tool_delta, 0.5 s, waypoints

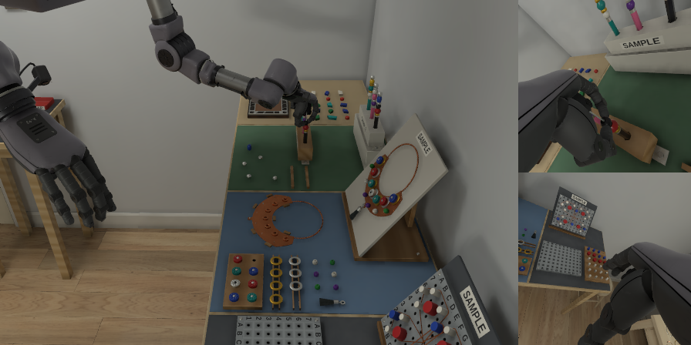R -275 403 551, 0 100 0, 87 0 -49, 96, tips 15 -12 123, 26 105 124, 5 106 125, -16 106 122, -40 102 103. L 135 669 1278, 3 100 2, -63 3 -78, 4, tips 16 -31 109, 22 -56 109, 5 -44 67, -12 -41 59, -27 -39 54. Base. Camera 777, -1 55 83, 100 1 0

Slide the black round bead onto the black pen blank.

R500500501500500500500 L500500500500500498502t500501500i500499500m500500500r500500500l500501501 B500500500
